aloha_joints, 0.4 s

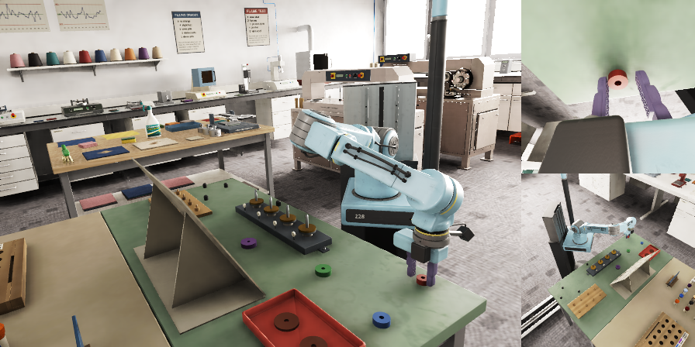R joints -152 -71 -107 99 -98 84 81, 582 118 16, 0 0 -100, -64 -77 0, 36. Torso joints 525. Base. Camera 1317 25 481, -90 -32 -29, -31 95 -8
[-2.658, -1.247, -1.874, 1.728, -1.704, 1.468, 1.416, 0.49, 0.525, 0.000, 0.000, 0.000]

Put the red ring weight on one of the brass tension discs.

[-2.658, -1.247, -1.874, 1.728, -1.703, 1.468, 1.413, 0.25, 0.525, 0.000, 0.000, 0.000]
